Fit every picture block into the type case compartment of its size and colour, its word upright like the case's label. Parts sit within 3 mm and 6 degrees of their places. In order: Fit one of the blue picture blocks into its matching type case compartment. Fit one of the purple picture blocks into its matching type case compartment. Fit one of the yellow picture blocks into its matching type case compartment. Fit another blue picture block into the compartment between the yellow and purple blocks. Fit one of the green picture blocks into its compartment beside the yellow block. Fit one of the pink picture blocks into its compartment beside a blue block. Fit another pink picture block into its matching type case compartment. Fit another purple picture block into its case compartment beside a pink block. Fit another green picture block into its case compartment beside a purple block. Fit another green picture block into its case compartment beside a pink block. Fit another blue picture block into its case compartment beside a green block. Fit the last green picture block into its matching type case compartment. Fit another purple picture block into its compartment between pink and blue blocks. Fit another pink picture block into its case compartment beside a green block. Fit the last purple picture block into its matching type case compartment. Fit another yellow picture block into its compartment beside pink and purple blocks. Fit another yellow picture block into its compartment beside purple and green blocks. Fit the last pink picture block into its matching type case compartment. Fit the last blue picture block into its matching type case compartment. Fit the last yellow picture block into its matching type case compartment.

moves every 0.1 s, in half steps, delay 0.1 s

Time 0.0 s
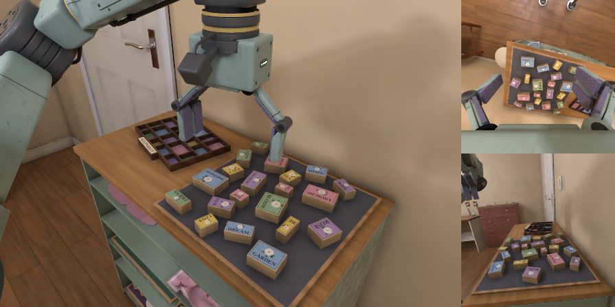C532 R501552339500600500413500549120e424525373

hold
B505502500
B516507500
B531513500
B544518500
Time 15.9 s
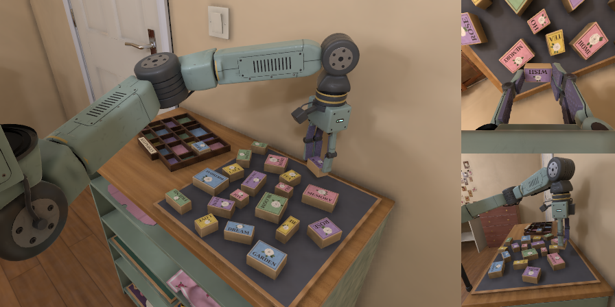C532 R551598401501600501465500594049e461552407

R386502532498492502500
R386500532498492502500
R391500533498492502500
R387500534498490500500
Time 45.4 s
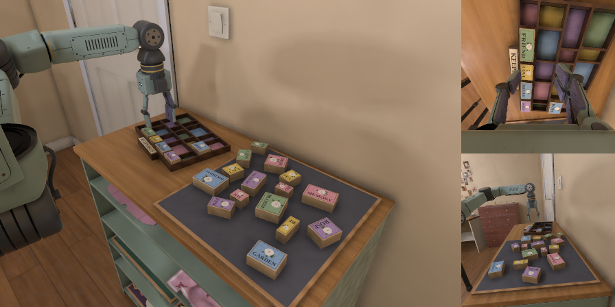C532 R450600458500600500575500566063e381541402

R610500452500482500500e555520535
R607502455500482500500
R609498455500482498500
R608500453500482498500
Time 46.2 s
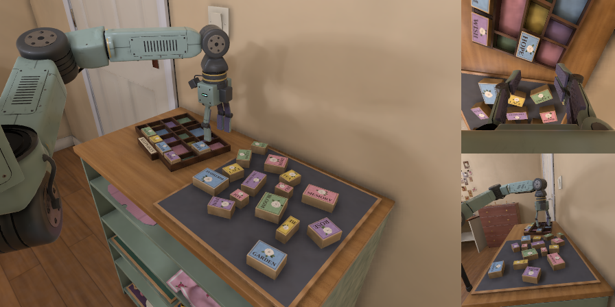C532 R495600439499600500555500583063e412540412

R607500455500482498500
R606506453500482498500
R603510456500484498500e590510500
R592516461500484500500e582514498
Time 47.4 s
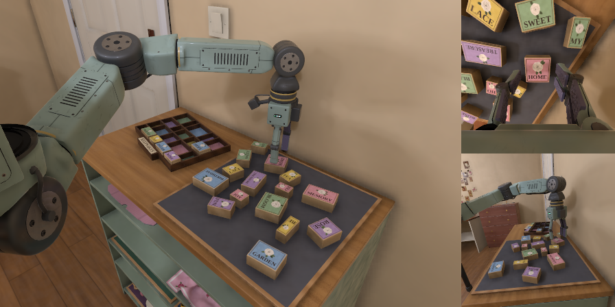C532 R532606423500600500535500594063e442543411

R500510500
R500522500
R500528500
R500522500
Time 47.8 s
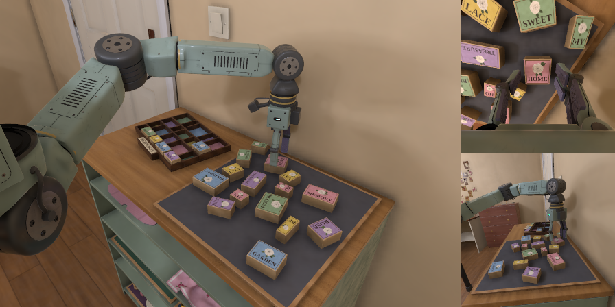C532 R532609423500600500535500594063e442544412

R500514498
R500508500500500500478
hold
hold
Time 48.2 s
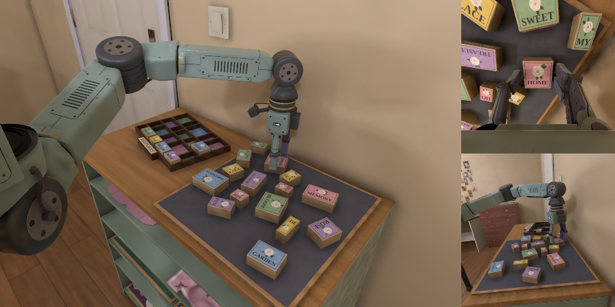C532 R532611423500600500535500594055e442546412

hold
hold
hold
R500496500
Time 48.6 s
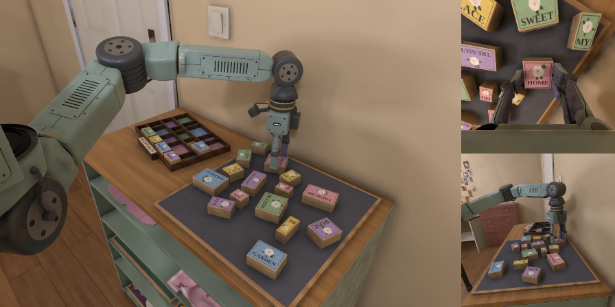C532 R532611423500600500535500594051e442546412

R500480500
R500462500
R496450501500508500500
R489450505500522500500
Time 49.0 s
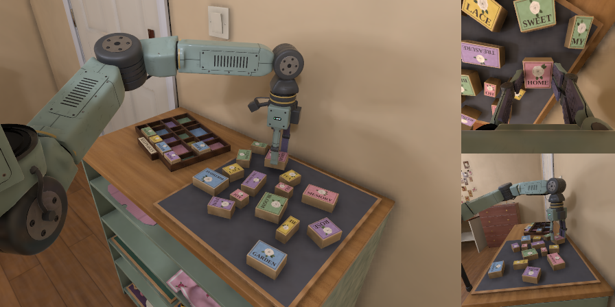C532 R532606423500600500535500594051e442544412

R477458516500542500500
R465468524500560500500
R454484531500568500500
R448494532500570500500
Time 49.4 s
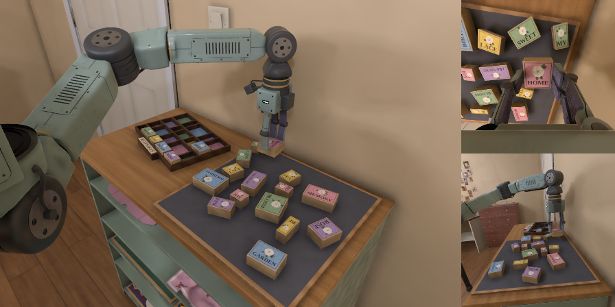C532 R526598426500600500565500576051e438541411

R448500532500570500500
R446500533500572502500
R444500533500574502500
R446500533500574500500
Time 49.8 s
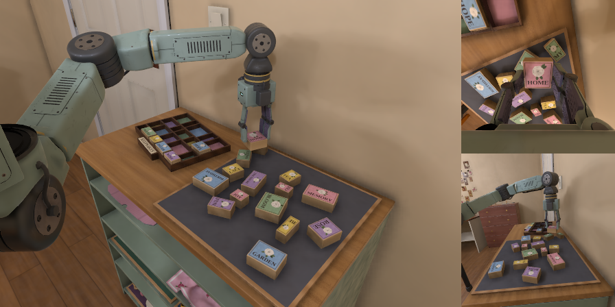C532 R515598433500600500593500535051e428543414

R446500535500572500500
R446500535500572502500
R446502533500570502500
R444502535500572500500
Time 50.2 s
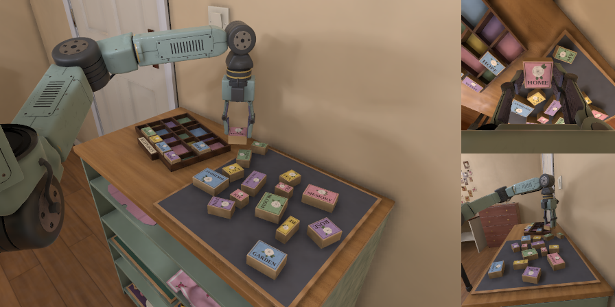C532 R504598440500600500599500484051e419546415

R446506533500572500500
R448512532500574500500
R457516528500568502500
R463520525500562502500
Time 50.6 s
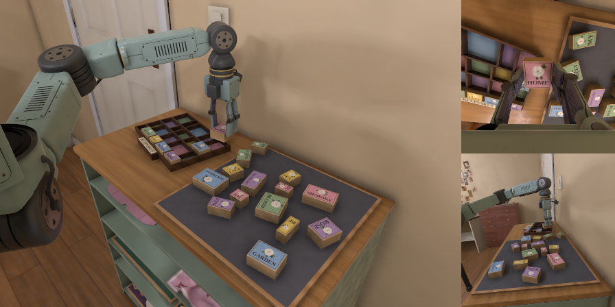C532 R493600447500600500578500437051e410550415

R477520516500544500500
R485518507500528500500
R496510501500512500500
R498506500
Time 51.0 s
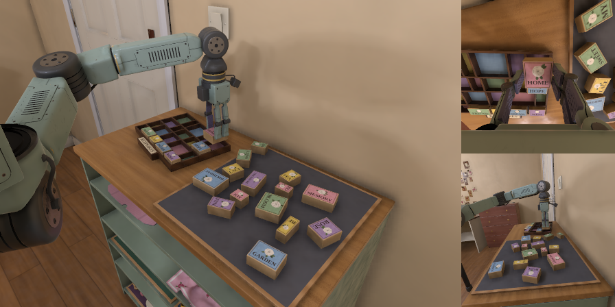C532 R489603450500600500557500418051e406554415

hold
R500502500
Re500510502
hold
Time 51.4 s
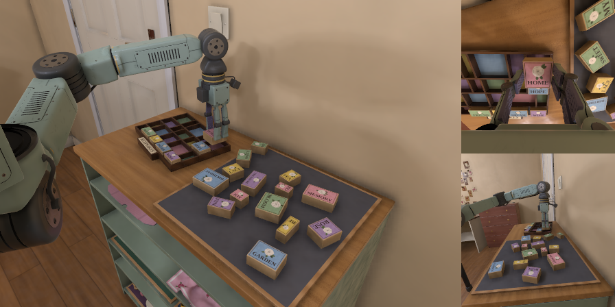C532 R488604450500600500557500418051e406554415

hold
hold
R500510502
R500520502
R502524502
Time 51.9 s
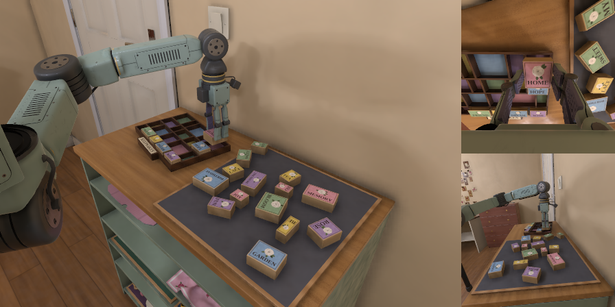C532 R489605450500600500557500418051e406555416

R502520500
R500516500
R500516500
R500516500
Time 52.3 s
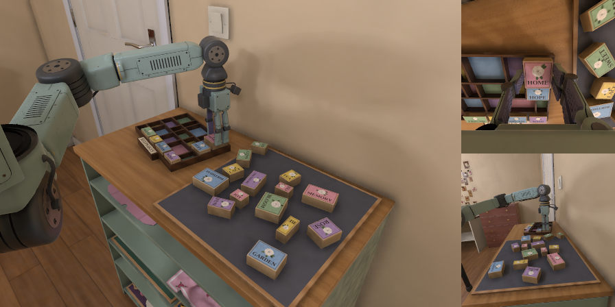C532 R489609450500600500557500418051e406558416

R500514498500500500510
R500508500500500500508
hold
hold
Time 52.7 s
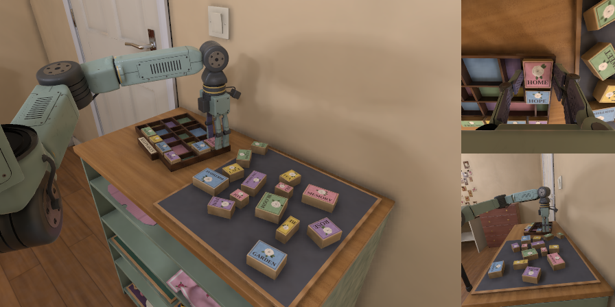C532 R489612450500600500557500418059e405559416

R500498500
R500484500
R500466498500500500490
R505456493
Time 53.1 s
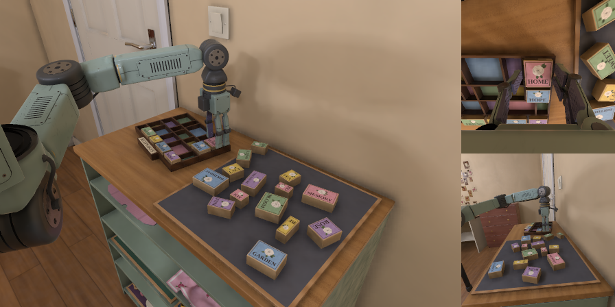C532 R489610450500600500557500418058e406558416

R513456485500498500500
R529464465500494500500
R543474445500490500500
R556486430500488500500
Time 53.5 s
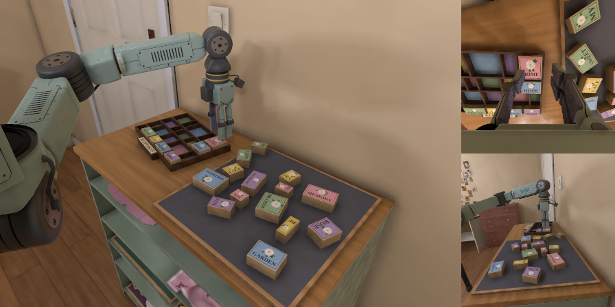C532 R493602445500600500559500419049e408554415

R559494425500488500500
R562500420498490500500
R563500418498490500500
R564500420500490500500
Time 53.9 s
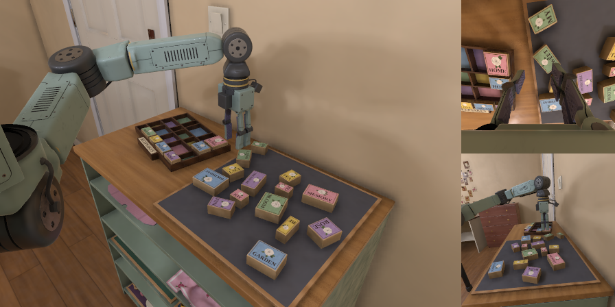C532 R505600429500600500566500424049e415551416

R564498420500490500500
R564498420500490500500
R564500420500488498500
R562506422500488498500
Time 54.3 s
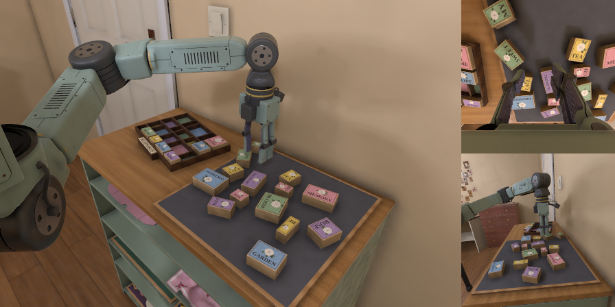C532 R518600412500600501571501430049e427548415

R560512423498490500500
R552516433498490500500
R544518443500490498500
R527516465500494498500
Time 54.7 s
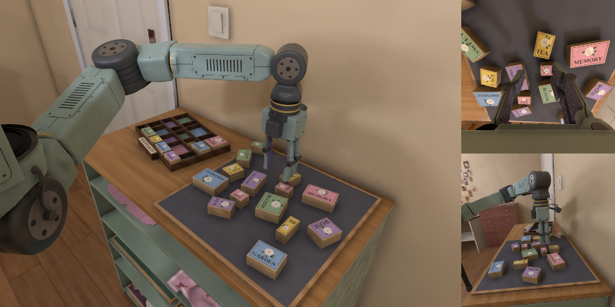C532 R530603397499600500577500436049e440547413

R516514480500496500500
R505510495
R502508498
hold
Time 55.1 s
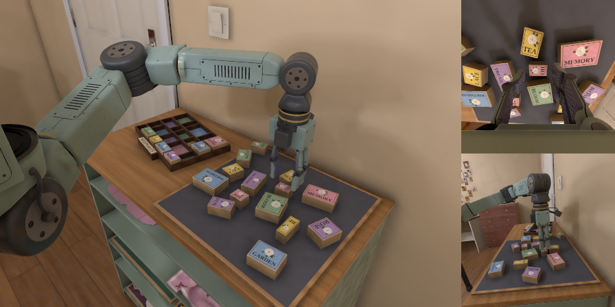C532 R533605393500600500578501438049e445547412

hold
hold
R500512500
R500522500e499520506
R500526500e499520506
